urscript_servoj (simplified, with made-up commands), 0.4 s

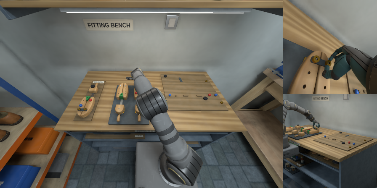R joints -47 40 -34 83 -9 38 55, 590 153 63, -1 0 -100, 91 -41 -1, 11, tips 14 22 91, 15 54 92, 5 38 53. Torso joints 473. Base. Head 0 49. Camera 17 160 622, 65 0 -76, 0 -100 0
servoj([-0.8177, 0.6943, -0.5918, 1.4421, -0.1626, 0.6642, 0.9535])
rq_move(219)
set_thumb([0.014, 0.022, 0.091])
set_index([0.015, 0.054, 0.092])
set_middle([0.005, 0.038, 0.053])
set_torso([0.473])
set_base([0.000, 0.000, 0.0000])
set_head([0.0011, 0.8621])

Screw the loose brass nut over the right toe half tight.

servoj([-0.0356, 0.5736, 0.2301, 1.5325, 0.1026, 0.4312, -0.3600])
rq_move(218)
set_thumb([0.014, 0.023, 0.091])
set_index([0.014, 0.057, 0.092])
set_middle([0.005, 0.036, 0.060])
